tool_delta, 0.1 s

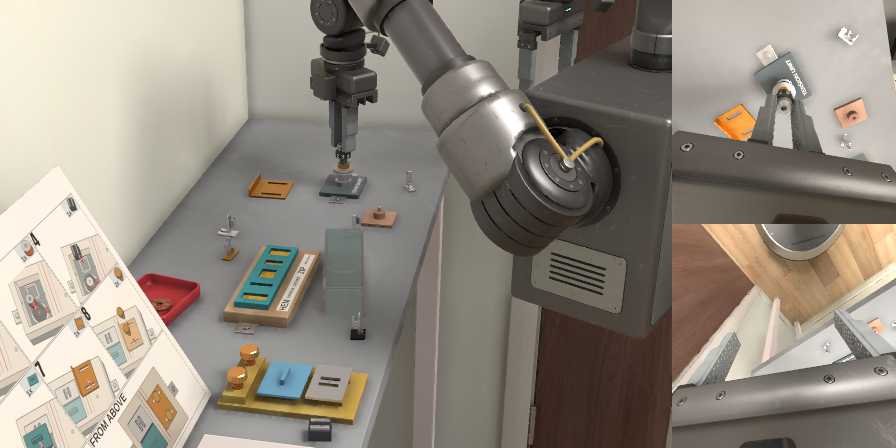R 302 511 1556, 0 100 0, -61 0 -79, 110. L 8 623 1603, 0 100 0, 58 0 -82, 18. Base. Camera 1562, 0 43 90, 100 1 0

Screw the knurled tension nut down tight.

R500500500 L500500501500500560482 B500500500
